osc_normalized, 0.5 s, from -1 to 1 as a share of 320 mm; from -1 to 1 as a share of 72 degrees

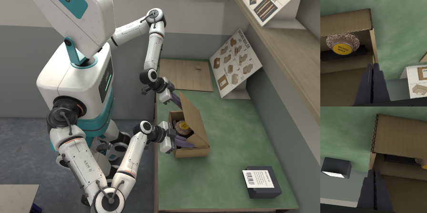R 532 -145 104, 84 13 -53, -16 99 0, 2. L 490 65 141, 67 11 -74, -15 99 0, 2. Base. Camera 372 -629 897, 1 66 -75, 100 6 6

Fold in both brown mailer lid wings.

[0.000, 0.000, 0.000, 0.000, 0.000, 0.000, 1.00, 0.001, 0.001, 0.001, 0.000, 0.003, 0.000, 0.72, 0.000, 0.000, 0.000]
